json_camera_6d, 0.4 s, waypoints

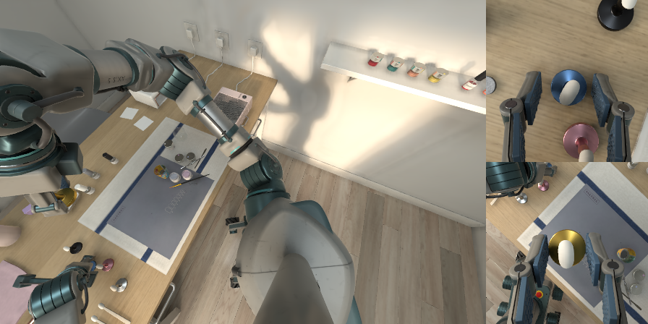R -316 57 274, -47 54 70, -36 -84 40, 36. L -522 352 534, -52 29 80, 15 -90 41, 49. Base. Head -97 65. Camera 1411, 1 -43 -90
{"right": {"position": [-0.316, 0.057, 0.274], "rotation": [-0.804, 0.060, -0.592, -0.361, -0.840, 0.404], "gripper": 0.036}, "left": {"position": [-0.522, 0.352, 0.534], "rotation": [-0.841, -0.334, -0.426, 0.147, -0.898, 0.415], "gripper": 0.049}, "base": [0.000, 0.000, 0.000], "head": [-1.695, 1.127]}

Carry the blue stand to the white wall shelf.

{"right": {"position": [-0.316, 0.057, 0.274], "rotation": [-0.803, 0.061, -0.592, -0.361, -0.841, 0.404], "gripper": 0.000}, "left": {"position": [-0.521, 0.356, 0.542], "rotation": [-0.841, -0.334, -0.426, 0.147, -0.898, 0.415], "gripper": 0.049}, "base": [0.000, 0.000, 0.000], "head": [-1.695, 1.127]}
